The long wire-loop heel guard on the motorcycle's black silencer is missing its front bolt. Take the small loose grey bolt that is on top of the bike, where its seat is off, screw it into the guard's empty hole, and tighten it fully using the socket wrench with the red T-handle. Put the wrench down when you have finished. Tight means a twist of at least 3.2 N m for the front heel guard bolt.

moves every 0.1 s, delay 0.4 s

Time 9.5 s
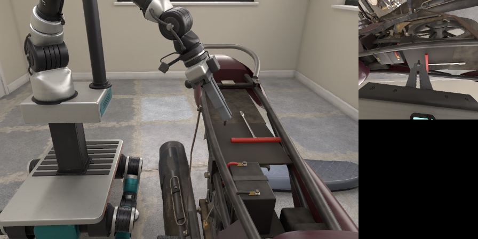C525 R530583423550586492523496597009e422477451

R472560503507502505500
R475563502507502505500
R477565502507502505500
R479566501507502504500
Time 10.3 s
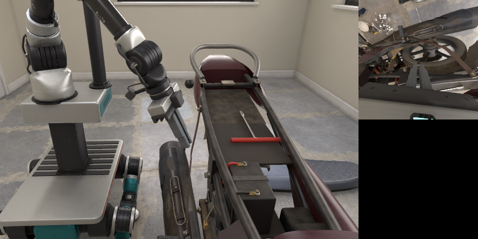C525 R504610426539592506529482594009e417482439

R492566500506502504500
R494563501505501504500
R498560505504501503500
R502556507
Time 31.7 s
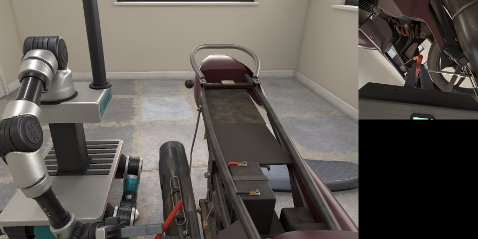C525 R487658395598480494517560578014e395588403

R504475528479499504500
R504477530479500504500
R504478531479500504500
R504480532479500504500
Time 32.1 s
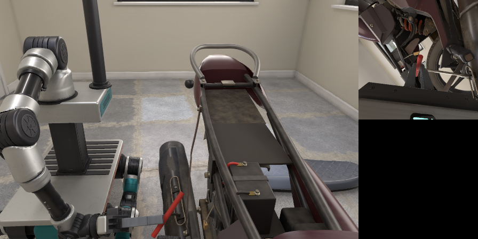C525 R488653400598482495517571568014e395582401

R504482533479499504500
R504485532480499503500
R504493523485499502500
R503500513
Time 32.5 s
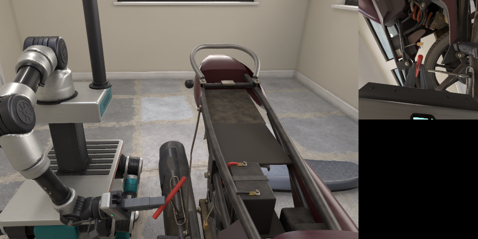C525 R489644409599485498514587548014e396572398

hold
hold
R500505502
hold
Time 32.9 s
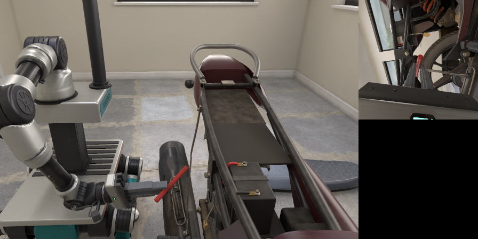C525 R490640418599488500511595528014e398566397

hold
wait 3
R500503502
R500501501
R500498499
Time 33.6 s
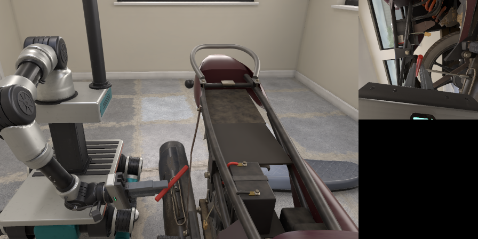C525 R490640418599487501512596526014e398566398

R499496496503499501500
R498498490506499500500
R497503484510500498500
R497512477515500497500
R496518474519500497500
R496522471521499497500
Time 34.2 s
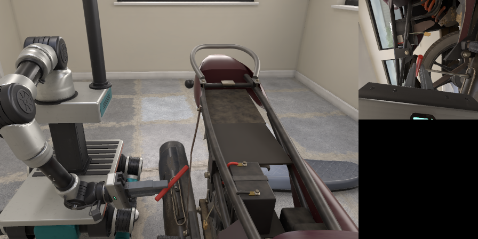C525 R490639418599489501511596527014e398565397

R496524470522499496500
R496525469522499496500
R496525470522500497500
R496524471521500498500
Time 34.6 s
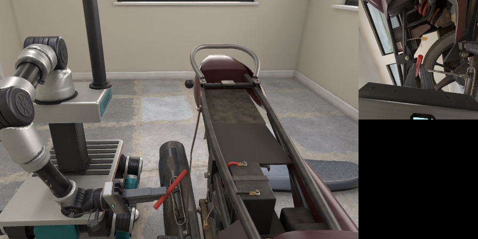C525 R490642412599486500513590542014e396568398

R497522472519500498500
R497518477516500498500
R498513484511500498500
R499507491507500499500
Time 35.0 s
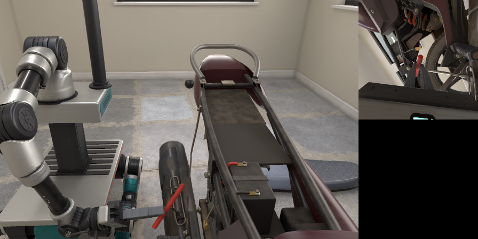C525 R488650402598481498516575564014e395578400

hold
hold
hold
hold
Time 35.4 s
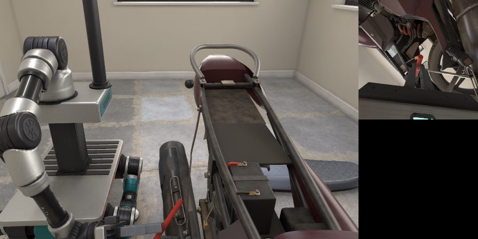C525 R487657394598480495517561577014e395586402

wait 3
R500500502499501499500
R501502504
R501503506499501498500
R502503506
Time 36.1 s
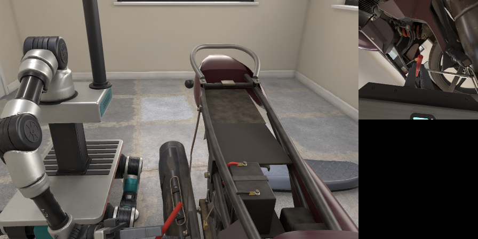C525 R487658393598480494517559579014e395587403

hold
R501500503
R500499503
R500499503
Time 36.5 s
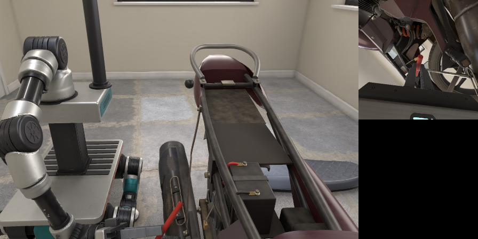C525 R487658394598479493518560578014e395588403

R500498502
R500499501
R500500502
R501499503499500500500
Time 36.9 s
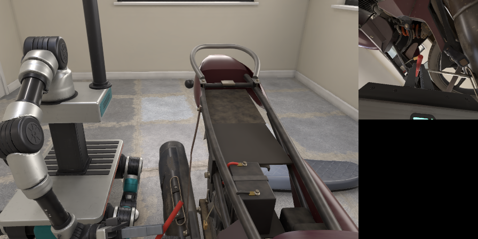C525 R488659395598479493518560578014e395589404

R501491509493500501500
R502482516487501502500
R503476522481501503500
R503474526480501503500
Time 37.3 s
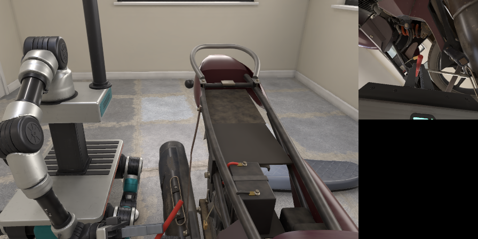C525 R488658396598479493518560578014e395589404

R504475528479500503500
R504476529479500503500
R504478531479499503500
R504480532479500504500
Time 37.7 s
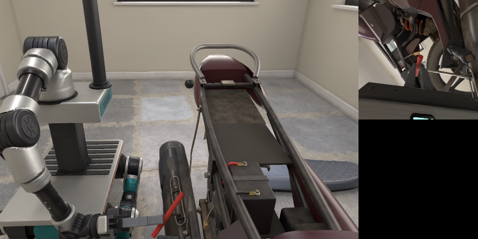C525 R488653400598481494518572567014e395583401

R504482533479500504500
R505485531481500503500
R503493523486499502500
R502500512
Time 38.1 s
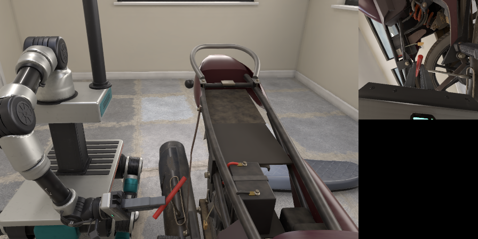C525 R489644409599484498515587546014e396573399

hold
hold
hold
hold
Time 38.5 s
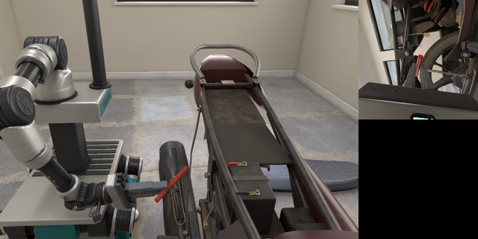C525 R490640418599487500512595527014e397566398

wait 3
R500503502
R500501501
R499498499
R499496496503500501500
R498498490506500500500
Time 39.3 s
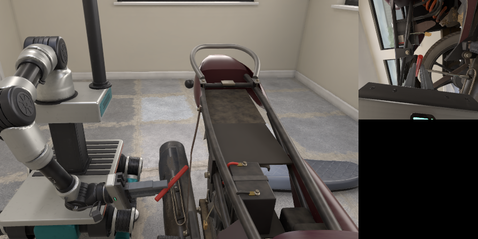C525 R490640419599486500513596526014e398567398

R498503484510500498500
R497512477515499497500
R496519473519499496500
R496522470521499496500
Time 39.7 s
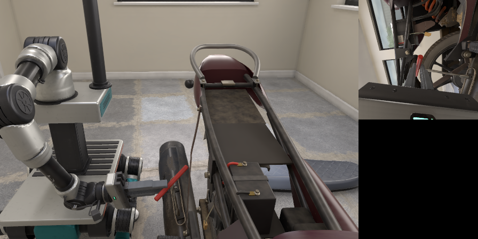C525 R490639418599488501512595527014e397565397

R496524470522499496500
R496524469522499497500
R496525470522499497500
R496524471521500497500
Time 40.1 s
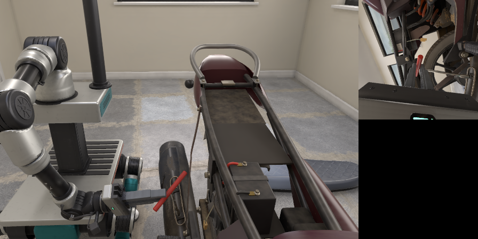C525 R489643411599484500514589544014e396569398

R496522472519500497500
R497517477516500498500
R498513484511500498500
R499507492507500499500
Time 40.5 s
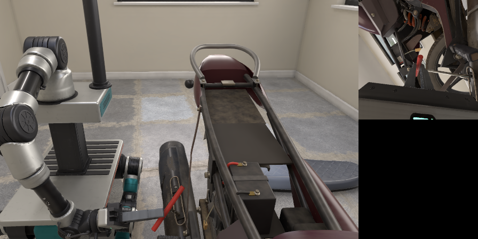C525 R488651400598481497517574565014e395579400

R500503496
hold
hold
hold
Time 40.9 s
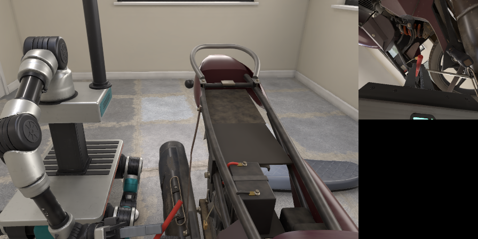C525 R487657393598479494518561577014e394587403

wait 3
R499501503
R499502506
R499503507500501500500
R500503506
R501501504
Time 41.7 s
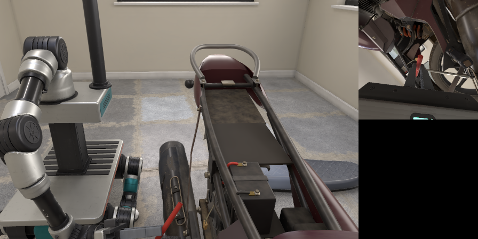C525 R487657393598479493518560578014e394588403

R501500503
R501499503
R500499503
hold
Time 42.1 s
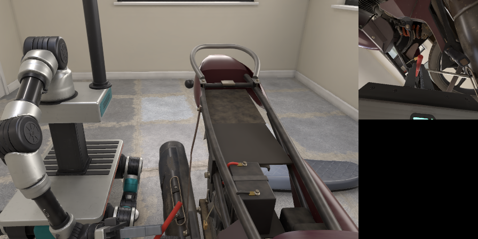C525 R487658394598479492519560578014e394588403

R500499502
R501500502500499499500
R501499503499499500500
R501491510493499501500
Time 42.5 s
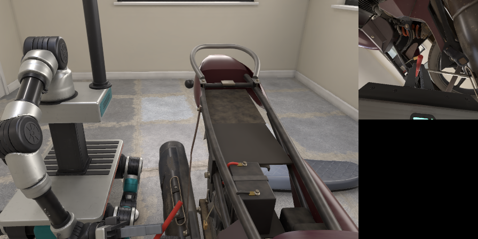C525 R487658395598479492519560578014e394588403

R502482517486500502500
R502476523481500503500
R503475526479500504500
R503476528479500504500
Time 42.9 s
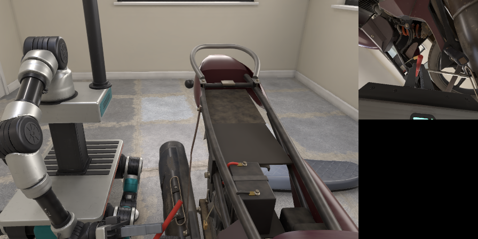C525 R487658396597479493519560578014e394589404

R504477530479500504500
R504479531479500504500
R505481532479499504500
R505483533479499504500
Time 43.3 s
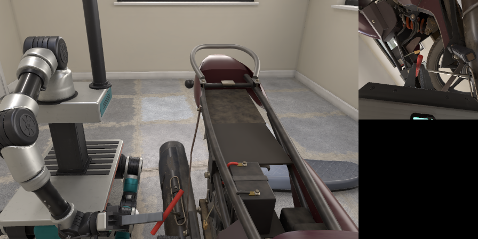C525 R488651402598481495518574565014e394580400

R505486532480499503500
R504493523486499502500
R503500512
R503504505498499501500
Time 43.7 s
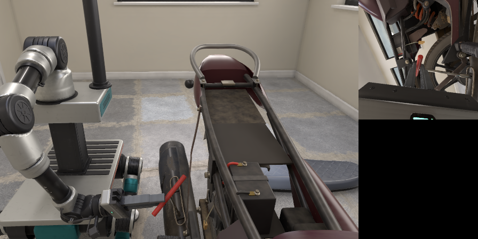C525 R489643411599484497515589544014e395571398

R502505502
hold
hold
hold
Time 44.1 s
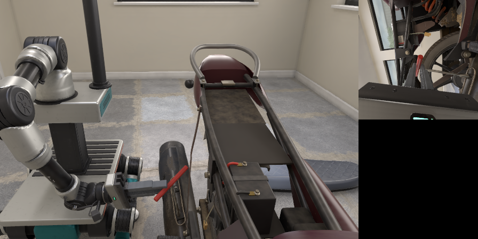C525 R490639419599486500513596527014e397567398

hold
hold
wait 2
R500503502
R500501502
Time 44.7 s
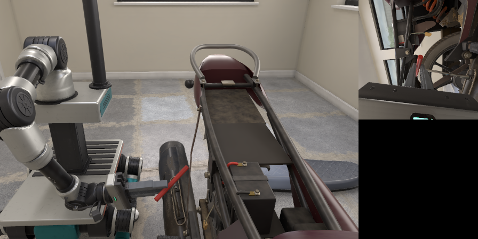C525 R490639419599486500513596526014e397567398

R500498500501499501500
R500496496502499501500
R500499489506498499500
R501504483510497498500
R502513476515495497500
R503518473518494497500
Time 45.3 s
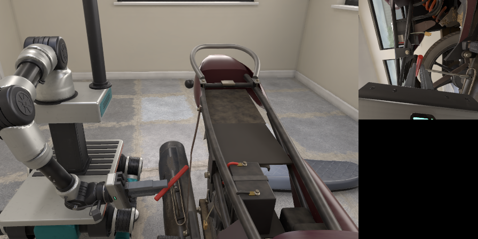C525 R490639419599487501512596526014e397566397

R503522469520494497500
R503523469521494497500
R502524469522494497500
R503525469521493497500
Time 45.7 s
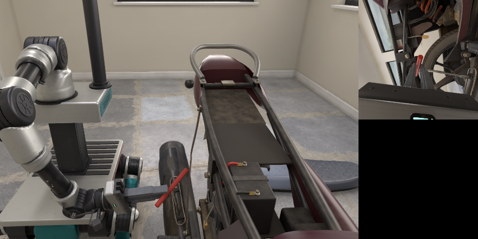C525 R491641413599485504513592538014e397567398

R503524470521493497500
R503521471520494496500
R502516477516496497500
R501512483511498498500
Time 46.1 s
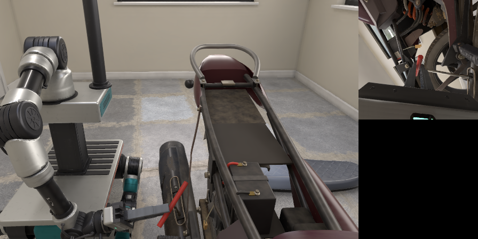C525 R492649403598480507512579560013e399577400

R501506490507499499500
hold
hold
hold
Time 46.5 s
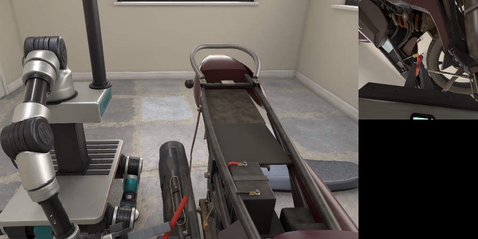C525 R493656394596475510509564576013e401590405

hold
hold
hold
hold
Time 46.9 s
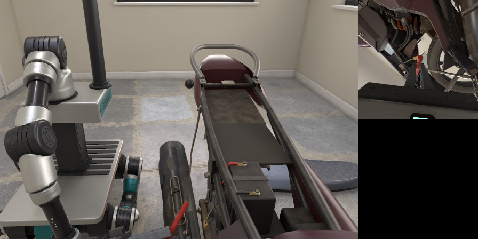C525 R493657392596474509509560579013e401594407

R500501502499498496500
R500502505498497493500
R500504507498497493500
R500503506
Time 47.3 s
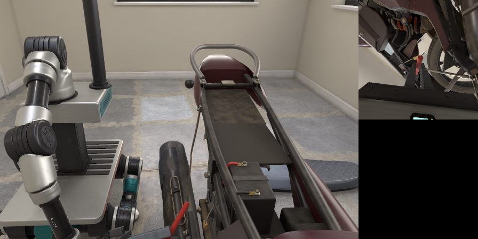C525 R493657392596474509509560579013e401594407

R501501504
R501500504501500499500
hold
R500499503
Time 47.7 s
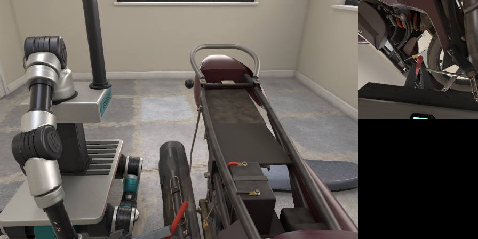C525 R493658393594468513510562578013e403599411

hold
R500499502
R500500502
R500499504499500500500
